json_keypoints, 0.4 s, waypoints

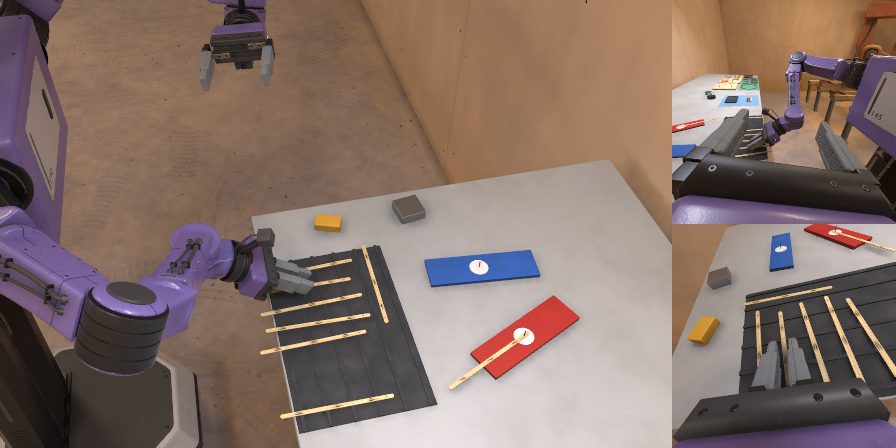R 511 -195 18, 82 1 -57, 1 -100 -1, 15. L 445 57 281, -21 -98 -7, -97 21 -11, 94. Base. Camera 401 -996 1024, 14 67 -73, 98 -20 0
{"right": {"points": [412.8, -195.7, 87.2, 511.0, -177.2, 18.5, 511.3, -211.9, 18.3]}, "left": {"points": [469.7, 174.3, 289.0, 389.6, 69.3, 274.4, 500.3, 45.0, 286.7]}, "base": [0.0, 0.0, 0.000]}

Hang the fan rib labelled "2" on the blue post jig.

{"right": {"points": [412.6, -195.4, 86.2, 510.9, -184.6, 17.4, 511.0, -204.6, 17.4]}, "left": {"points": [470.0, 174.1, 288.8, 389.8, 69.2, 274.2, 500.5, 44.8, 286.6]}, "base": [0.1, 0.0, 0.000]}
